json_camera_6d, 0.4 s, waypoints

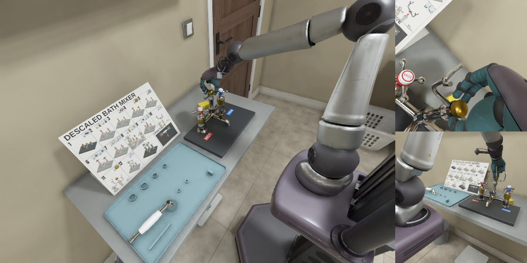R 61 -187 860, 13 59 80, -87 -31 37, 28, tips 15 25 124, 24 68 126, 6 68 126, -10 40 66, -22 39 59. Base. Camera 1504, -9 -70 -71
{"arm": {"position": [0.061, -0.187, 0.860], "rotation": [-0.469, 0.743, -0.477, -0.874, -0.312, 0.373], "gripper": 0.028, "thumb": [0.015, 0.025, 0.124], "index": [0.024, 0.068, 0.126], "middle": [0.006, 0.068, 0.126], "ring": [-0.010, 0.040, 0.066], "little": [-0.022, 0.039, 0.059]}, "base": [0.000, 0.000, 0.000]}

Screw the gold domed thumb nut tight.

{"arm": {"position": [0.063, -0.193, 0.860], "rotation": [0.159, 0.781, -0.604, -0.987, 0.134, -0.086], "gripper": 0.005, "thumb": [0.015, 0.029, 0.124], "index": [0.024, 0.058, 0.125], "middle": [0.006, 0.062, 0.126], "ring": [-0.010, 0.040, 0.066], "little": [-0.021, 0.039, 0.059]}, "base": [0.000, 0.000, 0.000]}
